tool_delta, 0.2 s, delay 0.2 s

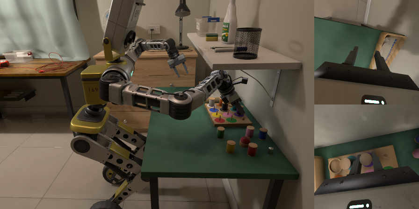R 389 447 883, 58 82 -1, -1 0 -100, 29. L 158 382 1306, 42 91 -3, 90 -42 -6, 49. Base. Camera 1212, -1 42 91, 100 3 0

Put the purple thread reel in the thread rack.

R498500503500500500471 L500500500 B500500500
